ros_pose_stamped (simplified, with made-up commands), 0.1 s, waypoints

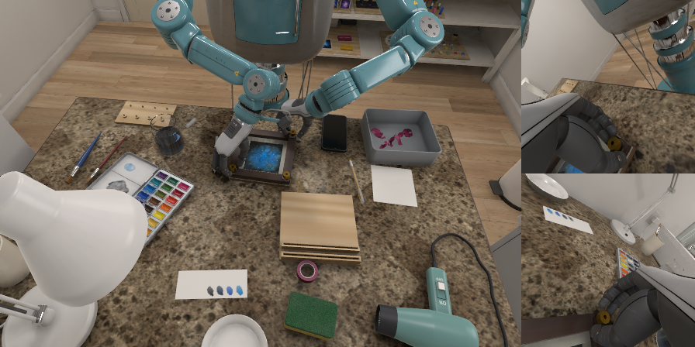R 588 -33 47, 0 0 -100, 71 -70 0, 24, tips 15 28 124, 24 67 125, 7 67 125. L 444 112 47, -1 0 -100, 42 91 0, 25, tips 16 -27 125, 24 -66 125, 6 -67 126. Base. Camera 1071 98 672, -60 -8 -80, -12 99 0
right_pose: {position: {x: 0.5884, y: -0.0333, z: 0.0468}, orientation: {x: 0.923, y: 0.385, z: 0.001, w: 0.001}}
right_gripper: {position: 0.0243}
right_thumb: {thumb_x: 0.0152, thumb_y: 0.0277, thumb_z: 0.1237}
right_index: {index_x: 0.0240, index_y: 0.0669, index_z: 0.1251}
right_middle: {middle_x: 0.0066, middle_y: 0.0671, middle_z: 0.1252}
left_pose: {position: {x: 0.4440, y: 0.1119, z: 0.0475}, orientation: {x: -0.214, y: -0.977, z: 0.001, w: 0.004}}
left_gripper: {position: 0.0249}
left_thumb: {thumb_x: 0.0157, thumb_y: -0.0268, thumb_z: 0.1245}
left_index: {index_x: 0.0235, index_y: -0.0665, index_z: 0.1253}
left_middle: {middle_x: 0.0064, middle_y: -0.0671, middle_z: 0.1256}
base: {forward: 0.0000, left: 0.0000, turn_left: 0.000}

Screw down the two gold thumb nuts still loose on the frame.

right_pose: {position: {x: 0.5875, y: -0.0354, z: 0.0469}, orientation: {x: 0.803, y: 0.596, z: 0.001, w: 0.000}}
right_gripper: {position: 0.0248}
right_thumb: {thumb_x: 0.0154, thumb_y: 0.0275, thumb_z: 0.1238}
right_index: {index_x: 0.0241, index_y: 0.0671, index_z: 0.1251}
right_middle: {middle_x: 0.0057, middle_y: 0.0667, middle_z: 0.1255}
left_pose: {position: {x: 0.4438, y: 0.1120, z: 0.0475}, orientation: {x: 0.028, y: -1.000, z: 0.001, w: 0.004}}
left_gripper: {position: 0.0250}
left_thumb: {thumb_x: 0.0157, thumb_y: -0.0262, thumb_z: 0.1245}
left_index: {index_x: 0.0235, index_y: -0.0662, index_z: 0.1253}
left_middle: {middle_x: 0.0064, middle_y: -0.0672, middle_z: 0.1256}
base: {forward: 0.0001, left: -0.0002, turn_left: 0.000}
